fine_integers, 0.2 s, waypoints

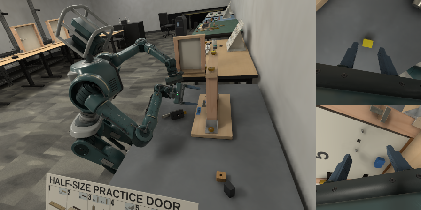R 572 -116 899, 95 -19 -23, -30 -48 -83, 76. L 493 137 814, 9 -25 -96, -93 -37 0, 44. Base. Camera 377 -1032 1378, -2 88 -48, 99 -5 -14
57193,-11634,89900,-17587,12204,-15511,7634,49332,13748,81354,24543,-16675,3312,4411,0,0,0

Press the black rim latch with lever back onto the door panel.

56393,-11327,89341,-20786,10606,-15406,8542,49330,13743,81345,24529,-16672,3311,4411,0,1,0
